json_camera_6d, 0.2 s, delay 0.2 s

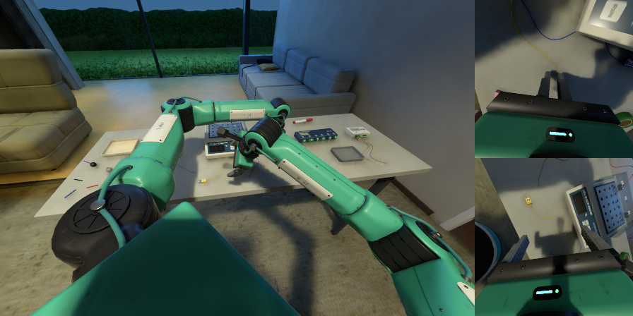R -18 3 577, -40 28 87, 8 -94 34, 110. L 161 -34 755, 0 75 67, -24 -65 72, 15. Camera 513, 0 -74 -67
{"right": {"position": [-0.018, 0.003, 0.577], "rotation": [-0.912, -0.210, -0.354, 0.084, -0.937, 0.339], "gripper": 0.110}, "left": {"position": [0.161, -0.034, 0.755], "rotation": [-0.971, 0.158, -0.178, -0.238, -0.648, 0.724], "gripper": 0.015}}

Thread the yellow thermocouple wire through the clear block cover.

{"right": {"position": [-0.018, 0.003, 0.577], "rotation": [-0.911, -0.211, -0.355, 0.086, -0.937, 0.338], "gripper": 0.110}, "left": {"position": [0.160, -0.029, 0.763], "rotation": [-0.952, 0.203, -0.228, -0.305, -0.636, 0.709], "gripper": 0.015}}
